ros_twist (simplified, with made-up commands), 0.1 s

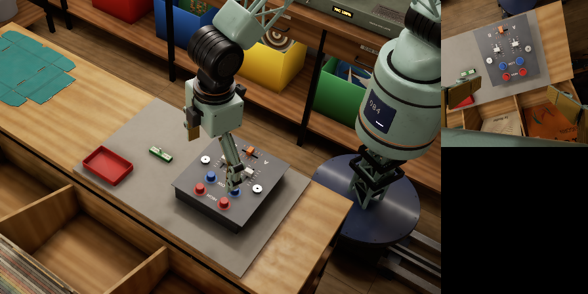R 862 98 222, 0 0 -100, -2 100 0, 176. Base. Camera 1253 761 1154, -35 -56 -75, -87 49 4

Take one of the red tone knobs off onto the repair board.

twist: {linear: {x: -0.023, y: 0.048, z: 0.000}, angular: {x: 0.01, y: 0.00, z: 0.57}}
gripper: {position: 0.136}
cmd_vel: {linear: {x: 0.000, y: 0.000}, angular: {z: 0.00}}
